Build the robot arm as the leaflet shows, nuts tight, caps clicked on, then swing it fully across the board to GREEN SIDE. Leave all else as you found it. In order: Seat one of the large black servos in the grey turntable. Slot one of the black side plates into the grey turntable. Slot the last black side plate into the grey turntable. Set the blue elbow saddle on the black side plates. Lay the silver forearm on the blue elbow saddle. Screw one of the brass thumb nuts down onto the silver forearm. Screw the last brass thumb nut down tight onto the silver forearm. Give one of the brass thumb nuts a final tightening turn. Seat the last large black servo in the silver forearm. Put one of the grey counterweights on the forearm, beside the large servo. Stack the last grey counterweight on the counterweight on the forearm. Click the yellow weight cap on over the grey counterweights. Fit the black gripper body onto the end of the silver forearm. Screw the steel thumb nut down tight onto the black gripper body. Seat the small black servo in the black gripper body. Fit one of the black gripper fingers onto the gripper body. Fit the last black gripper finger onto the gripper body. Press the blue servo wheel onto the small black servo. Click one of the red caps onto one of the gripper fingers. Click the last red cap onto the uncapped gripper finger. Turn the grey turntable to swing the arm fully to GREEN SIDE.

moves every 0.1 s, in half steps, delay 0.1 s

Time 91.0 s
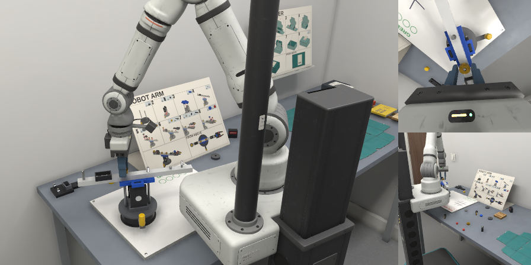C527 R449662503499600500503500400035e500526494

R498500499500492500500
R500500500500452500500
R500500500500410500500
R500500500500390500500
R500500500500388500500
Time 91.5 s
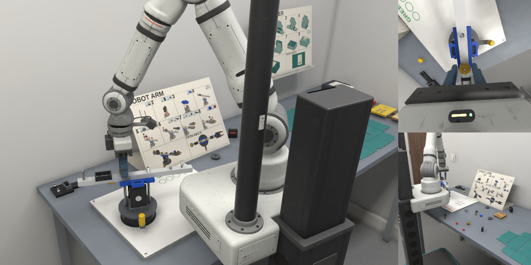C527 R449662503499600500536501407035e500526494

R500500500500386500500
R500498500500386500500
R500498500500386500500
R500500500500386500500
R500500500500386500500
